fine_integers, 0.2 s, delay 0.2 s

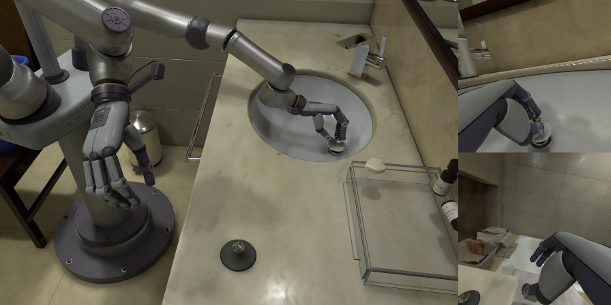R 567 -402 955, 47 -17 -87, 7 -97 23, 45, tips 17 21 137, 25 82 138, 6 83 138, -15 83 133. L 853 200 678, 57 -20 -80, -73 -57 -38, 14, tips 17 -36 136, 24 -68 138, 5 -67 139, -13 -61 133. Camera 859 -717 1409, -28 68 -68, 93 37 -1
56693,-40168,95497,28447,1856,6933,4523,1661,2076,13686,2530,8245,13810,550,8254,13800,-1466,8300,13349,85305,20049,67828,-25215,13954,-9607,1439,1724,-3631,13585,2391,-6775,13806,550,-6666,13852,-1266,-6083,13324

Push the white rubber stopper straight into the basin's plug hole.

56686,-40182,95494,28448,1852,6931,4521,1642,2109,13689,2532,8325,13777,550,8293,13718,-1452,8242,13344,85462,19953,67377,-25202,13951,-9627,0,2119,-7239,11884,2193,-4277,12758,550,-5055,13102,-1283,-6077,13326
